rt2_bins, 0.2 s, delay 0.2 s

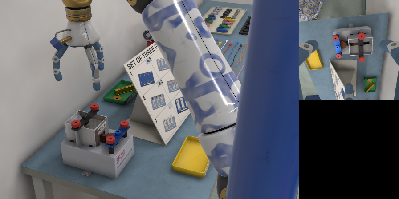R 611 44 316, 0 -1 -100, 100 2 0, 119, tips 0 -67 147, 58 33 147, -58 33 147. Base. Camera -196 339 714, 75 -45 -49, -52 -85 0

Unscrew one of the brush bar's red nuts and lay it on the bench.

0 128 128 128 128 128 128 41 128 128 128 128 128 128 128 128 128 137 90 143
